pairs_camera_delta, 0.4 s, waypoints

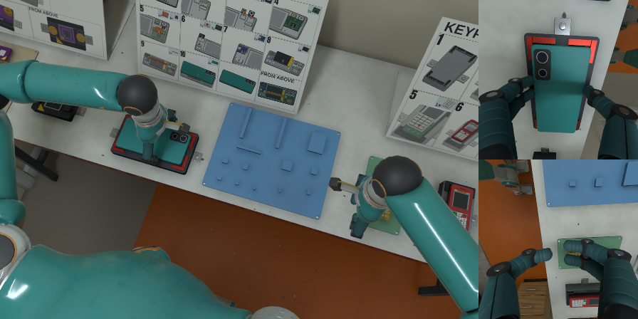R 244 105 864, 1 32 95, 30 -91 31, 15, tips 0 -17 130, 12 15 131, -12 15 131. L -183 -42 979, 0 32 95, -30 91 -30, 73, tips 0 46 145, 12 -43 147, -12 -43 146. Base. Camera 1794, -1 -33 -94

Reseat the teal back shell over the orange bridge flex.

R: position x=+0 y=+0 z=+0 grip=+1 thumb thumb_x=+0 thumb_y=+0 thumb_z=+0 index index_x=+0 index_y=+1 index_z=+0 middle middle_x=+0 middle_y=+0 middle_z=+0 | L: position x=+0 y=+0 z=+1 rotation rx=+0.1 ry=+0.0 rz=+0.0 grip=+6 thumb thumb_x=+0 thumb_y=+3 thumb_z=+0 index index_x=+0 index_y=-3 index_z=+0 middle middle_x=+0 middle_y=-3 middle_z=+0 | base forward=+0 left=+0 turn_left=+0.0
